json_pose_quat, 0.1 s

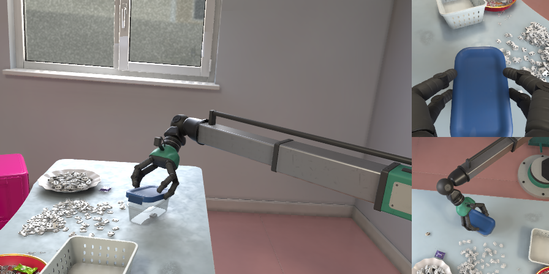R 551 807 90, -67 32 -67, 43 90 0, 68, tips 18 -42 144, 18 42 144, -18 50 144, -18 -50 144. Camera -535 697 553, 97 -4 -26, -2 -100 8
{"arm": {"position": [0.551, 0.807, 0.090], "rotation": [0.399, -0.203, -0.890, -0.088], "gripper": 0.068, "thumb": [0.018, -0.042, 0.144], "index": [0.018, 0.042, 0.144], "middle": [-0.018, 0.050, 0.144], "ring": [-0.018, -0.050, 0.144]}}

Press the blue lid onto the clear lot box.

{"arm": {"position": [0.550, 0.808, 0.086], "rotation": [0.390, -0.203, -0.894, -0.089], "gripper": 0.069, "middle": [-0.018, 0.005, 0.134], "ring": [-0.018, -0.005, 0.134]}}
